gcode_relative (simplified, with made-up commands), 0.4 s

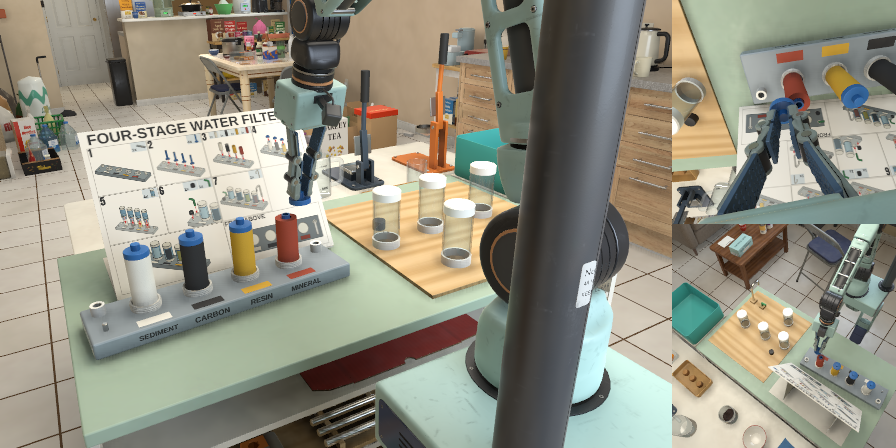R 507 59 179, 25 5 -97, -20 98 -1, 12. Base. Camera -300 415 483, 81 -43 -39, -47 -88 -2

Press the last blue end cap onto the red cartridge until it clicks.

G91 G1 X6.4 Y20.5 Z-7.0 A0.1 B0.1 C1.9 S0.0
